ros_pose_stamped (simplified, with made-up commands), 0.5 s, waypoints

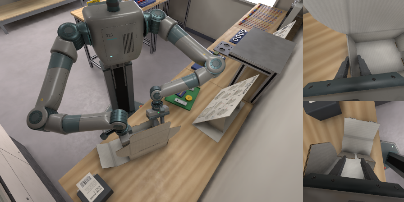R 564 -145 86, 1 3 -100, -100 -3 -1, 59. L 548 70 30, 47 -8 -88, 0 -100 9, 34. Base. Camera 943 -200 954, -54 28 -79, 41 91 4
right_pose: {position: {x: 0.5641, y: -0.1447, z: 0.0856}, orientation: {x: -0.716, y: 0.698, z: 0.008, w: 0.014}}
right_gripper: {position: 0.0586}
left_pose: {position: {x: 0.5481, y: 0.0705, z: 0.0305}, orientation: {x: 0.969, y: 0.013, z: 0.244, w: 0.044}}
left_gripper: {position: 0.0341}
base: {forward: 0.0000, left: 0.0000, turn_left: 0.000}

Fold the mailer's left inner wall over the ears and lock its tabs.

right_pose: {position: {x: 0.5629, y: -0.1459, z: 0.0747}, orientation: {x: -0.716, y: 0.698, z: 0.012, w: 0.011}}
right_gripper: {position: 0.0600}
left_pose: {position: {x: 0.5492, y: 0.0803, z: 0.0298}, orientation: {x: 0.966, y: 0.006, z: 0.259, w: -0.001}}
left_gripper: {position: 0.0151}
base: {forward: 0.0001, left: 0.0000, turn_left: 0.000}
